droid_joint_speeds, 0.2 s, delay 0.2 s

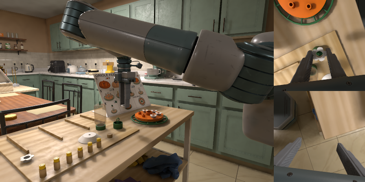R joints 106 59 -93 101 -71 89 -41, 586 -336 1008, 3 23 -97, 99 -11 0, 97. L joints 114 38 -114 99 -73 79 -33, 618 227 948, 0 1 -100, -100 -3 0, 36. Torso joints 620. Base. Camera -90 626 1154, 82 -55 -17, -56 -83 0

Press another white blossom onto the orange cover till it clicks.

[0.00, 0.00, 0.00, 0.00, 0.00, 0.00, 0.00, 0.24, -0.22, -0.51, 0.04, -0.53, 0.01, -0.03, -0.17, 0.80, 0.000, 0.000, 0.000, 0.00]
